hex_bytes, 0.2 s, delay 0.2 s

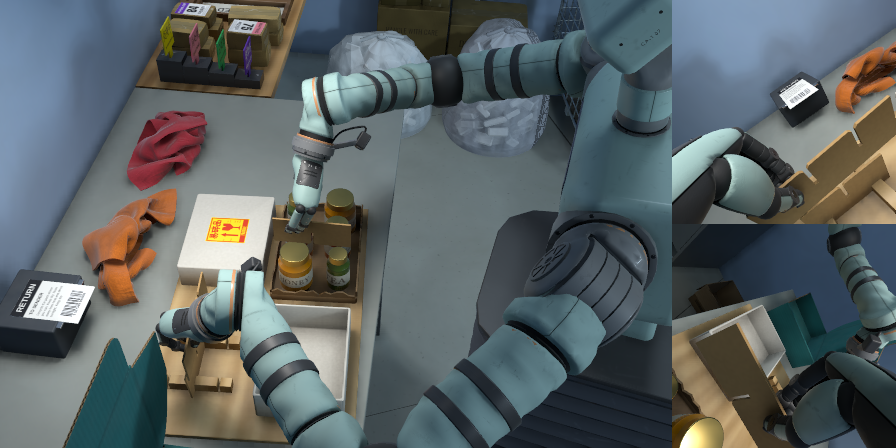R -69 857 832, -31 95 3, -8 0 -100, 0, tips 13 32 104, 17 44 105, 3 44 105. L -219 906 644, 0 97 22, 100 1 -7, 0, tips 13 -34 105, 18 -46 105, 4 -45 106. Base. Camera 1037, 0 72 70, 100 1 0

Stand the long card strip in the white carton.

800800800800800800FFF8008008008008008008008008007FE9FB8057F98437F8FFF800800800800800800800800800800800800
